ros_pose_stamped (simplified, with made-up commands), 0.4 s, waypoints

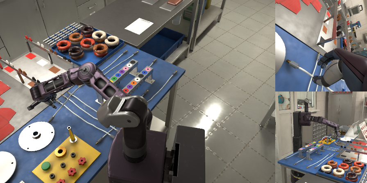R 561 -386 106, -32 -11 -94, 64 -75 -13, 28, tips 13 19 105, 19 60 105, 5 60 105, -9 34 56, -18 33 50. Base. Camera -18 334 1077, 12 -67 -73, -98 -18 0
pose: {position: {x: 0.5613, y: -0.3859, z: 0.1063}, orientation: {x: -0.920, y: -0.352, z: 0.172, w: 0.007}}
gripper: {position: 0.0284}
thumb: {thumb_x: 0.0127, thumb_y: 0.0192, thumb_z: 0.1045}
index: {index_x: 0.0194, index_y: 0.0601, index_z: 0.1053}
middle: {middle_x: 0.0054, middle_y: 0.0602, middle_z: 0.1052}
ring: {ring_x: -0.0087, ring_y: 0.0340, ring_z: 0.0558}
little: {little_x: -0.0183, little_y: 0.0326, little_z: 0.0501}
base: {forward: 0.0000, left: 0.0000, turn_left: 0.000}

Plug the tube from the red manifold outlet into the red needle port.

pose: {position: {x: 0.5901, y: -0.3553, z: 0.0548}, orientation: {x: -0.912, y: -0.339, z: 0.232, w: -0.012}}
gripper: {position: 0.0282}
thumb: {thumb_x: 0.0129, thumb_y: 0.0185, thumb_z: 0.1046}
middle: {middle_x: 0.0055, middle_y: 0.0601, middle_z: 0.1051}
little: {little_x: -0.0181, little_y: 0.0325, little_z: 0.0502}
base: {forward: -0.0002, left: -0.0001, turn_left: 0.000}
